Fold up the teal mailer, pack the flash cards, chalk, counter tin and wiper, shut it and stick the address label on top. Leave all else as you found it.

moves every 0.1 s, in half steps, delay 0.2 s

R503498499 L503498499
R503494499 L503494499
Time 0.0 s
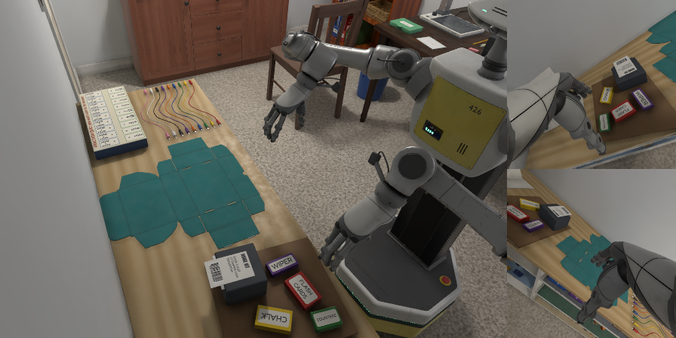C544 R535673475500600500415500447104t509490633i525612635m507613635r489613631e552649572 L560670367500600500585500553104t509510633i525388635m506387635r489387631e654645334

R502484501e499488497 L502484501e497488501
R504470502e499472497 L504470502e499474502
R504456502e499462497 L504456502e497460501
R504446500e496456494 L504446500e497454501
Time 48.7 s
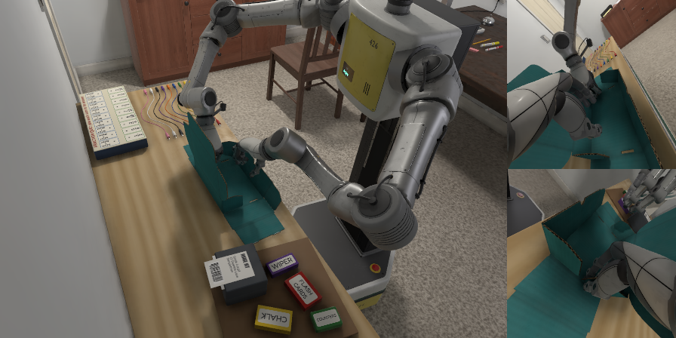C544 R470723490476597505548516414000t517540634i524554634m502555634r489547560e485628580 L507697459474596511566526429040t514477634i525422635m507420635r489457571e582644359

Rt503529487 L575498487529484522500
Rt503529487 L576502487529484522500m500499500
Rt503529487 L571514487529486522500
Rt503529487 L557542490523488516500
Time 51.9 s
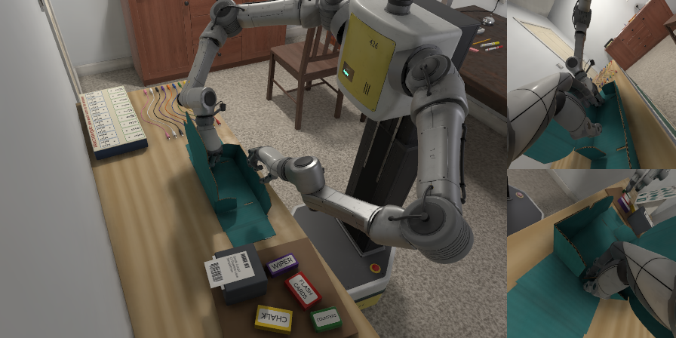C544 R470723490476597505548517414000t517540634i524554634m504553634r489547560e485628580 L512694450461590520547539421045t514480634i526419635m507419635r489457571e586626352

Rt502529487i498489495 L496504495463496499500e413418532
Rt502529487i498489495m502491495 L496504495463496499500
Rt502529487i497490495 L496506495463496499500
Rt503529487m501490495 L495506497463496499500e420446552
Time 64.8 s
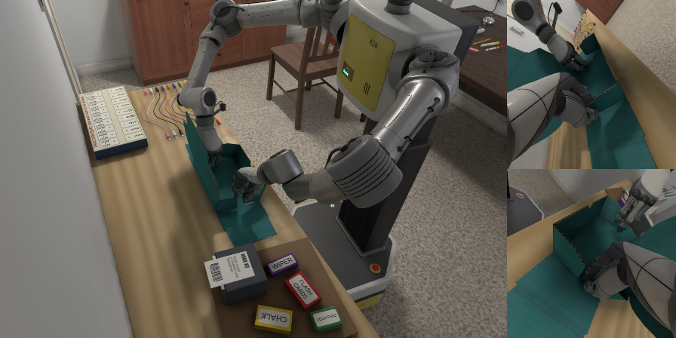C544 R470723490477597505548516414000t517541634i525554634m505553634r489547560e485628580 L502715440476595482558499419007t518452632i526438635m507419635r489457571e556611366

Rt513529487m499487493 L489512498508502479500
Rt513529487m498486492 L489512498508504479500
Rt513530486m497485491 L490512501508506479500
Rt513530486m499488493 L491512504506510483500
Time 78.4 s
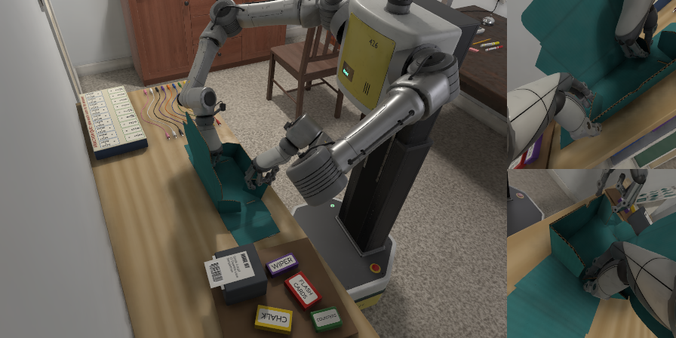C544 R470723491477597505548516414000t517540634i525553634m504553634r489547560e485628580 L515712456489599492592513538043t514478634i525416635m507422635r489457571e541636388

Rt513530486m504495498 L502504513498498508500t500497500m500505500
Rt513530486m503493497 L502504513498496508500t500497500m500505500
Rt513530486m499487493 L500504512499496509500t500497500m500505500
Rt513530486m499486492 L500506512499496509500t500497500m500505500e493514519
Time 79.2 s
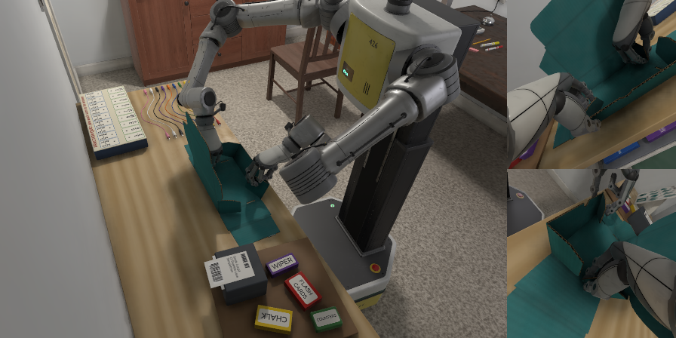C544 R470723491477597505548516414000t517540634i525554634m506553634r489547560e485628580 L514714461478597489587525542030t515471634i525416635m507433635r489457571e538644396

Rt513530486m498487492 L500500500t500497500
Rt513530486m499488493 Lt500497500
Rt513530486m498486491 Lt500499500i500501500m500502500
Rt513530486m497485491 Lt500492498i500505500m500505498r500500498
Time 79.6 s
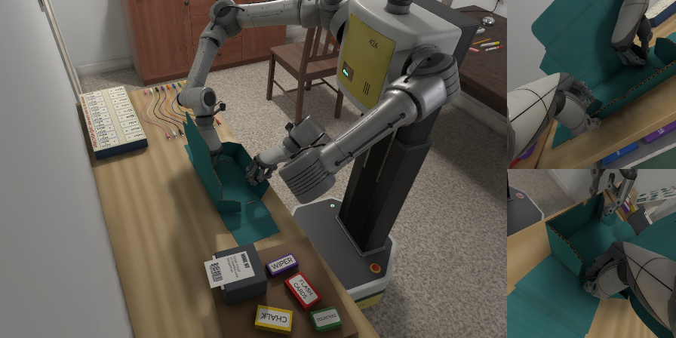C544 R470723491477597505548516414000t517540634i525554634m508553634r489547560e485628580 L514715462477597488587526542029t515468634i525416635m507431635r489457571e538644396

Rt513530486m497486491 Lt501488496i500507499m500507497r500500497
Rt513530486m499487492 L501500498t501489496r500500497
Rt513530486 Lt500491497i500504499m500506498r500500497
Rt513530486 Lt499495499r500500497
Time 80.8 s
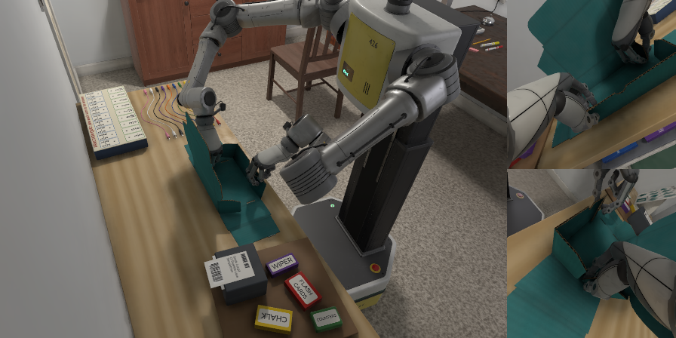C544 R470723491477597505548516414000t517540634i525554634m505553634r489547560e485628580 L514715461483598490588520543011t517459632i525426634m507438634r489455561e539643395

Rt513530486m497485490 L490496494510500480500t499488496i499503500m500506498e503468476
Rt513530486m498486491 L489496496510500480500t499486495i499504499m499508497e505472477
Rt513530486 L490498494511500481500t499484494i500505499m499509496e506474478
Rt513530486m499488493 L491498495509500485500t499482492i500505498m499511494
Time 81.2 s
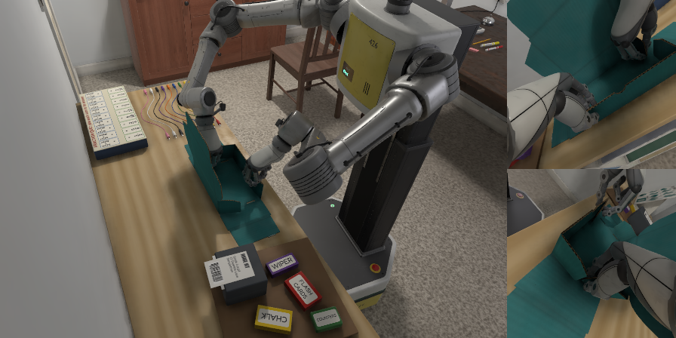C544 R470723491477597505548516414000t517540634i525554634m506553634r489547560e485628580 L512714460499600498590502543007t517457632i524430634m507438634r489453560e540636389

Rt513530486m500489494 L495498497505500491500t499481492m499512494
Rt513530486m499488493 Lt499480492i500504499m499514494
Rt513530486m497486491 Lt499480492m499515494
Rt513530486 Lt499479491
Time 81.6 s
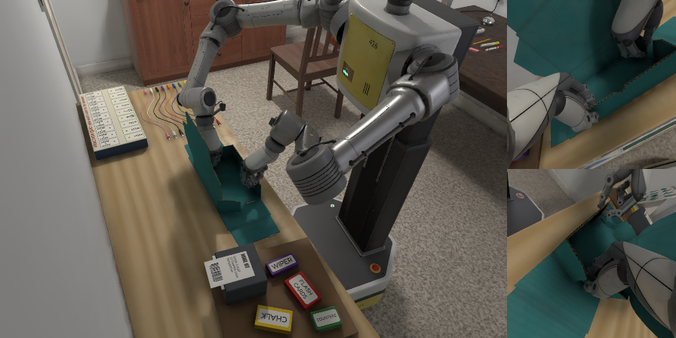C544 R470723491477597505548516414000t517540634i525554634m508553634r489547560e485628580 L511714460507600503590493543004t518456632i525434633m506438634r489453560e541633386

Rt513530486 L502498501499498502500t499487495i500502499m500509496
Rt513530486 L503496502496498507500t500498499i500500499m500501499
Rt513530486 L508496502494500510500t500500499i500499500m500499500
Rt513530486 L510496503494500513500t500500499i500499500m500499499
Rt513530486 L508486502494500513500t500500499i500498500m500499499
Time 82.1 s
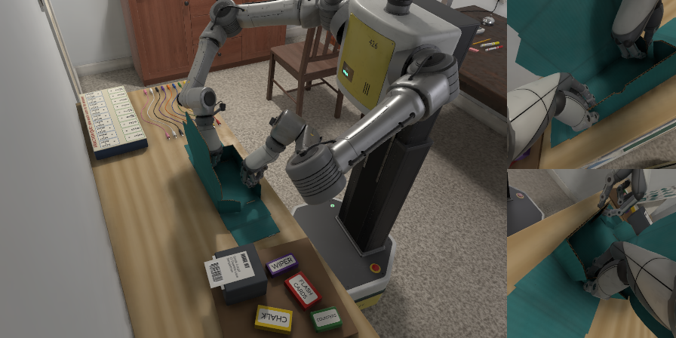C544 R470723491477597505548516414000t517540634i525554634m508553634r489547560e485628580 L511714460504600502590495543005t517457633i525435632m506438635r489453560e540634387

Rt513530486 L508460502494500510500i500498500m500499499
Rt513530486 L504444500492504509500t500502500i500496501m500496500e486468503
Rt513530486 L499444497490514508500t498512501i500490502m500488500r500502504e486452501
Rt513530486 L494454491487524506500t497517502i501485503m500485501r500501505
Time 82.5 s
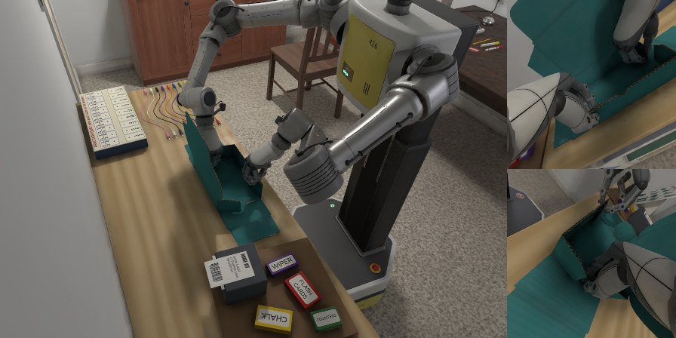C544 R470723491477597505548516414000t517540634i525554634m508553634r489547560e485628580 L512708460495600497590506543010t517460632i525432633m506435634r489453560e539633389

Rt513530486 L488468486485530502500t497516502i501485502m501487501r500501506
Rt513530486 L484480483484532500500r500501506
Rt513530486 L486486485482532499500r500501505
Rt513530486 L487486483484532500500t500502500i500500499r500501504e501446487
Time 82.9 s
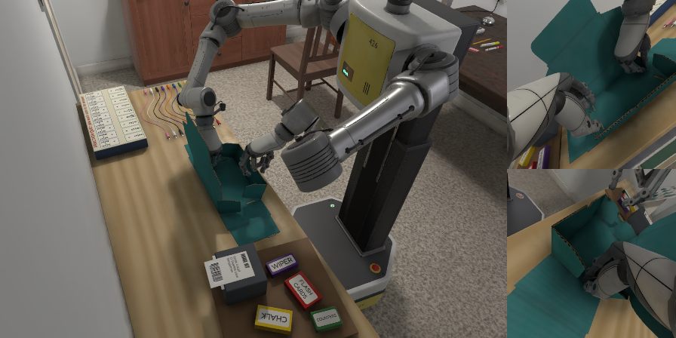C544 R470723491477597505548516414000t517540634i525554634m508553634r489547560e485628580 L510700458490599488596513525043t514477634i526415636m507420635r489455566e537622387

Rt513530486 L487488483484532500500i500501500r500501502
Rt513530486 L487490483484534500500i500502500
Rt513530486 L487492483486534501500i500502500
Rt513530486 L487492483486532501500i500503500
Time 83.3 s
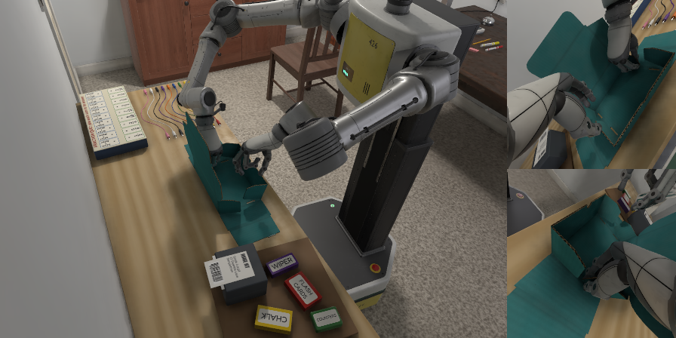C544 R470723491477597505548516414000t517540634i525554634m508553634r489547560e485628580 L506697454486597478599514499047t514479634i526414635m507419635r489456571e538612384

Rt513530486 L487496483486532501500i500503500e509460489
Rt513530486 L488498486485532502500
Rt513530486 L488498486485532502500
Rt513530486 L489498484485534502500i500501500
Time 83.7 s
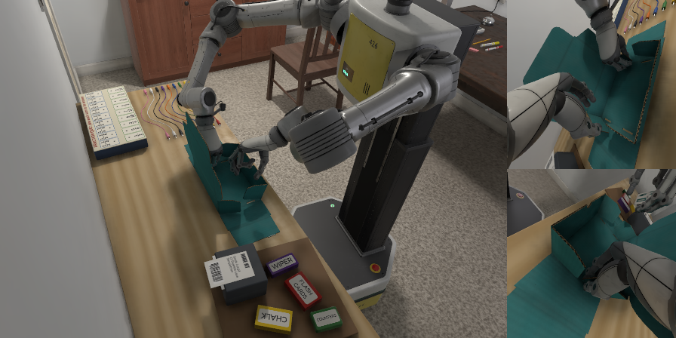C544 R470723491477597505548516414000t517540634i525554634m508553634r489547560e484628580 L503696450479593471595513473045t514479634i526418635m507419635r489457571e539604382

Rt513530486 L490500482485534502500e522490476
Rt513530486 L490502482485532502500e526502469
Rt513530486 L489504484485532502500e528510470
Rt513530486 L489506484485532502500e530512466
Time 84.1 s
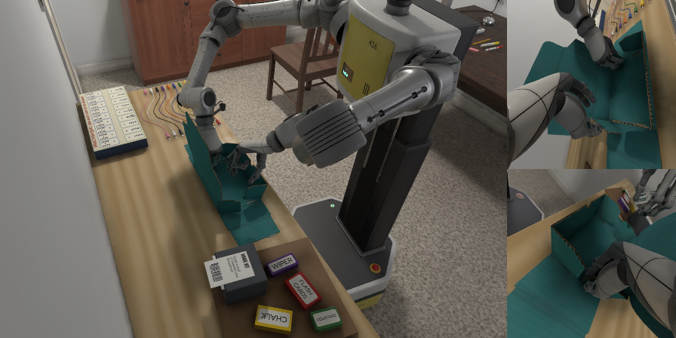C544 R470723491477597505548516414000t517540634i525554634m508553634r489547560e485628580 L500696446470589466585510449045t514479634i526419635m507419635r489457571e543601378

Rt513530486 L488504481485532502500e532510466
Rt513530486 L489502484485534502500e528504473
Rt513530486 L489504484485534502500e519494484
Rt513530486 L490504482486532503500e513484489
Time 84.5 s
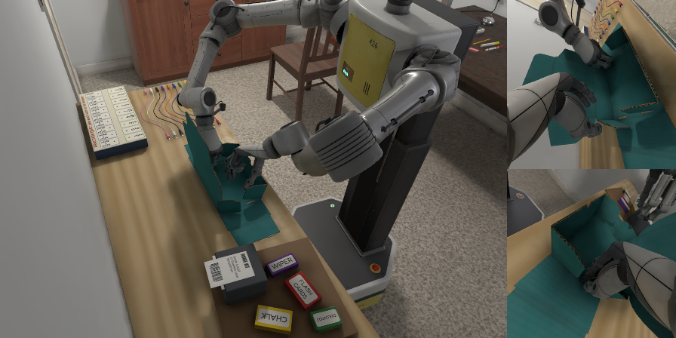C544 R470723491477597505548516414000t517540634i525554634m508553634r489547560e485628580 L497697443461585464572504431045t514479634i526419635m507419635r489457571e548603373

Rt513530486 L490502482486532503500
Rt513530486 L490502485486528503500
Rt513530486
Rt513531486 L498500499498504499500
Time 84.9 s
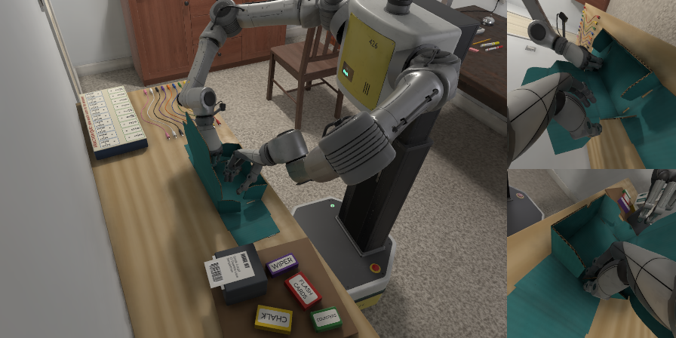C544 R470723491477597505548516414000t517540634i525554634m508553634r489547560e485628580 L494697439450580466553497415045t514479634i526419635m507419635r489457571e551600370

Rt513531486
Rt513530486
Rt513530486
Rt513531486
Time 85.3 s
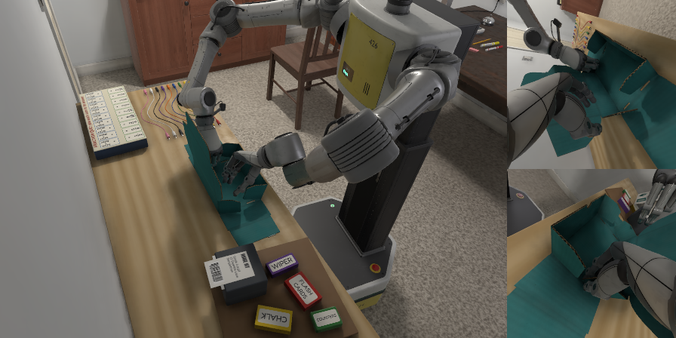C544 R470723491477597506548516414000t517540634i525554634m508553634r489547560e485628580 L493698438448578467547494412045t514479634i526419635m507419635r489457571e552599370

Rt513531486 L502498504
Rt513531486
Rt513531486
Rt513531486
Rt513531486
Rt513531486 L500500500
Rt513531486 L502518501
Rt513531486 L503542502
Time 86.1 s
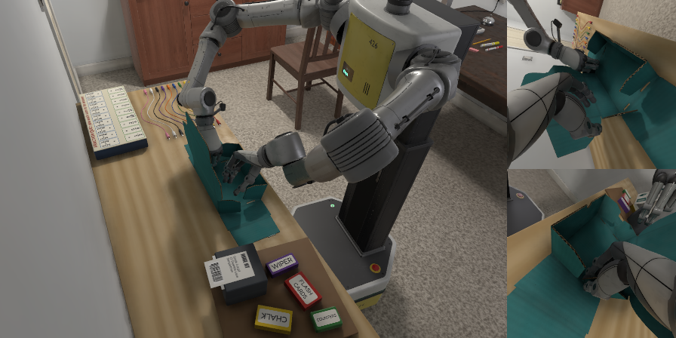C544 R470723491477597506548516414000t517540634i525554634m508553634r489547560e485628580 L493698438448578467547494412045t514479634i526419635m507419635r489457571e552599370

Rt513531486 L502554501e493554503
Rt513531486 L503554499e494554506
Rt513531486 L503548502e497548505
Rt513531486 L502542501e497540505
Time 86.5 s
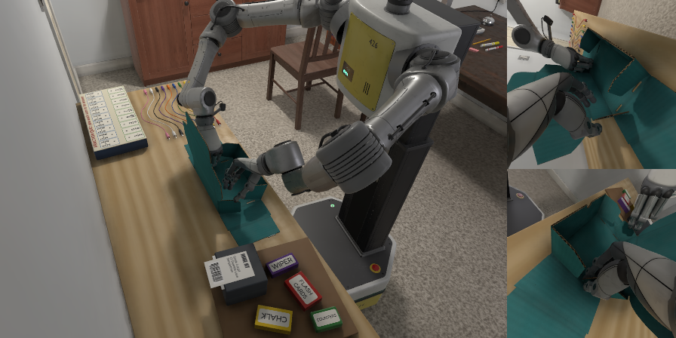C544 R470723491477597506548516414000t517540634i525554634m508553634r489547560e485628580 L494708439448578466547494412045t514479634i526419635m507419635r489457571e551609370

Rt513531486 L502534501e496532507
Rt513531486 L502530501e497526505
Rt513531486 L501526503
Rt513531486 L501526503
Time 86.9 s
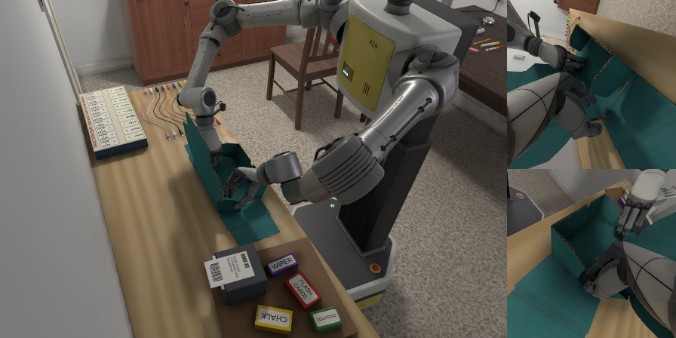C544 R470723491477597506548516414000t517540634i525554634m508553634r489547560e485628580 L494716439448578466547494412045t514479634i526419635m507419635r489457571e550616371

Rt513531486 L501518503
Rt513531486
Rt513531486
Rt513531486
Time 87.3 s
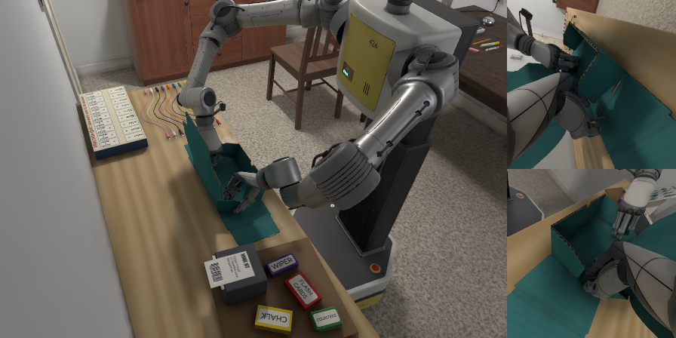C544 R470723491477597506548516414000t517540634i525554634m508553634r489547560e485628580 L494720439448578466547494412045t514479634i526419635m507419635r489457571e550620372

Rt513531486
Rt513531486
Rt513531486
Rt513531486 L501498498
Rt513531486
Rt513531486
Rt513531486
Rt513531486
Rt513531486 L502500501499500502500t501497500i500503500m500503500
Rt513531486 L501500503497498505500t501493500i500506500m500506500
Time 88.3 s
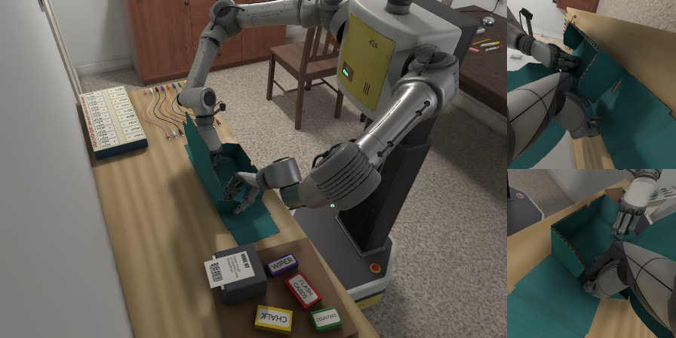C544 R470723491477597506548516414000t517540634i525554634m508553634r489547560e485628580 L494720439448578467547494412045t514479634i526419635m507419635r489457571e550619372

Rt513531486 L502500504495498509500t502490500i500509500m500509500
Rt513531486 L502500504495498509500t502489500i500510500m500510500
Rt513531486 L502500504495498509500t502490500i500511500m500511500e503524502
Rt513531486 L501500505494498510500t500495498i499503499m500503499
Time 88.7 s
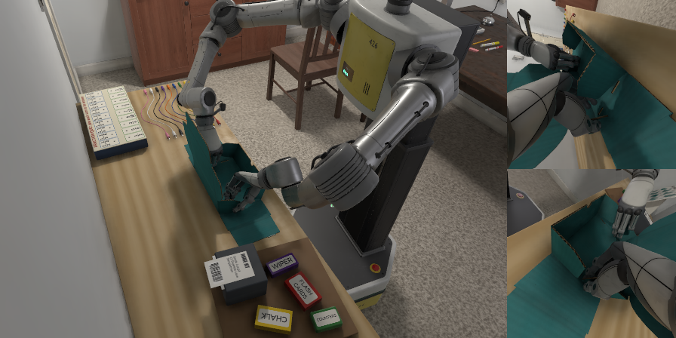C544 R470723491477597505548516414000t517540634i525554634m508553634r489547560e485628580 L493720439444575464549494413026t515470634i526428635m507428635r489457571e550621373

Rt513531486 L501500503494498510500t500501500i500501500m500501500e506528501
Rt513531486 L501502503492498509500t500499500i500502500m500502500
Rt513531486 L501500503493498508500t500494499i500504500m500504499r500500499
Rt513531486 Lt500501500i500501500m500501500r500500501
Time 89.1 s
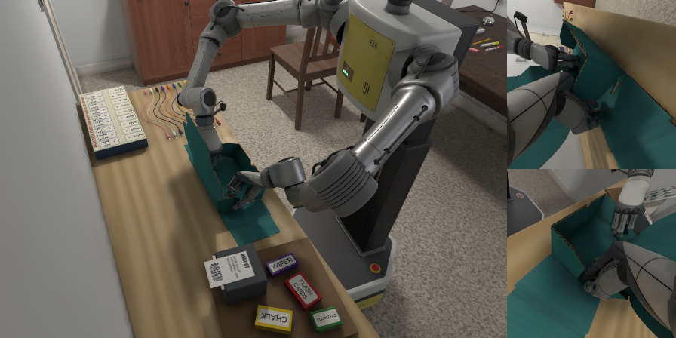C544 R470723491477597506548516414000t517540634i525554634m508553634r489547560e485628580 L493720440440569459550493414017t516466634i526433635m507433635r489457571e551627373

Rt513531486 L502500501t500500501i500501500m500501500r500500501
Rt513531486 Lt500493498i499504499m500504499r500500499
Rt513531486 Lt500501500i500500501m500500501r500500499
Rt513531486 L500498500499500502500t500501500i500499500r499500500
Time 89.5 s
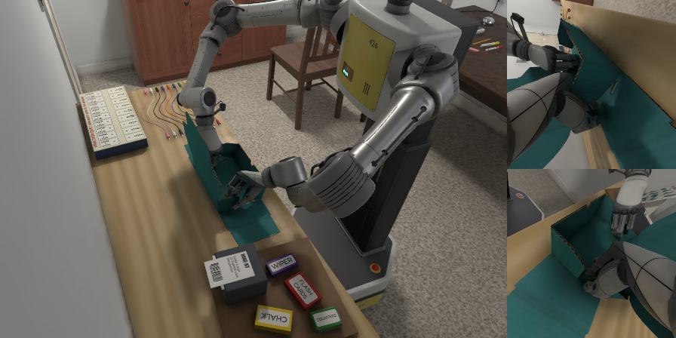C544 R470723491477597505548516414000t517540634i525554634m508553634r489547560e485628580 L493720440439567458551492414011t516463634i525436635m507436635r489457571e550628374

Rt513531486 L500500500497500505500m500498501r500500501
Rt513531486 L500500500498500508500
Rt513531486 L498500499498502508500
Rt513531486 L498500499495502509500
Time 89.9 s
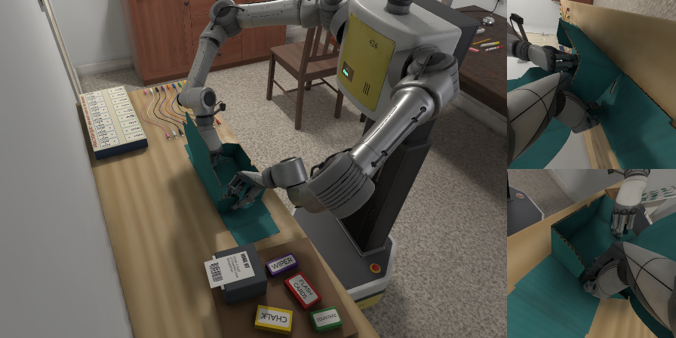C544 R470723491477597505548516414000t517540634i525554634m508553634r489547560e485628580 L493720440438566457551492414012t516464634i525436635m507435636r489457571e550628374

Rt513531486 L498502499495500509500
Rt513531486m498486492 L500502500497500510500
Rt513531486 L499500497497500510500
Rt513531485m498487492 L499500497496500507500
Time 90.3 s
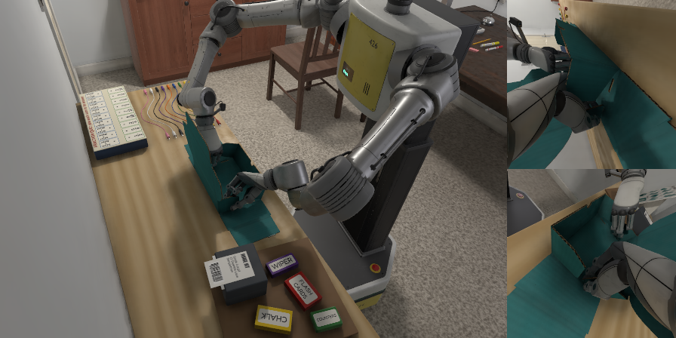C544 R470723491477597505548516414000t517540634i525554634m507553634r489547560e485628580 L492720439433560456551494414013t516464634i525435635m507435636r489457571e551632374

Rt513531485m500490494
Rt513531486m500489494
Rt513531486m499488493
Rt513531486m500490495
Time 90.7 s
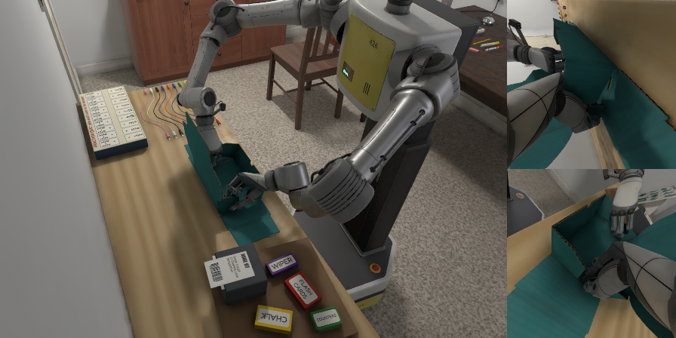C544 R470723491477597505548516414000t517540634i525554634m505553634r489547560e485628580 L492720439432557455551493414013t516464634i525435635m507435635r489457571e551633374

Rt513531486m500489494 L500500500501502503500
Rt513531486 L500502500501504505500
Rt513530486m502492496 L501502498502508508500
Rt513531486 L501502498501508510500
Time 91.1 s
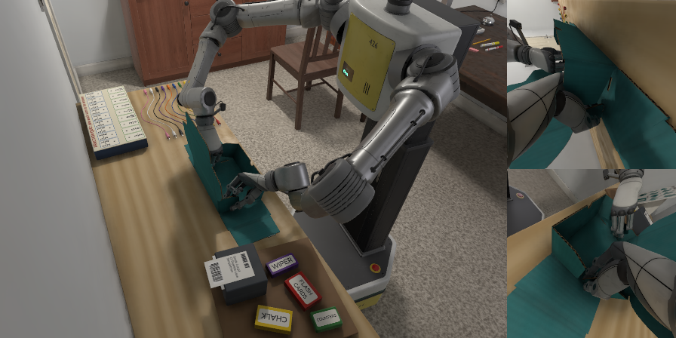C544 R470723491477597505548516414000t517540634i525554634m504553634r489547560e485628580 L492720439430556456550495414013t516464634i525435635m507435636r489457571e552633374

Rt513530486m501490495 L502504497501508510500
Rt513530486m499488493 L502504497501508510500
Rt513530486m499487492 L502506497501508510500
Rt513531486m497485491 L502506497500510512500
